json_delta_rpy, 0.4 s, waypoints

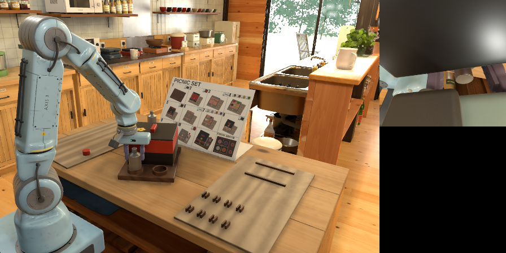R 373 -37 79, 0 -1 -100, 50 -86 1, 43. Base. Camera -310 -752 563, 78 52 -36, 56 -83 2

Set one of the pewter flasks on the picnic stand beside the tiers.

{"arm": {"position": {"x": 0.0, "y": 0.1, "z": 1.0}, "rotation": {"roll": -0.2, "pitch": -0.4, "yaw": 0.0}, "grip": 0.81}, "base": {"forward": 0.0, "left": -0.5, "turn_left": 0.0}}
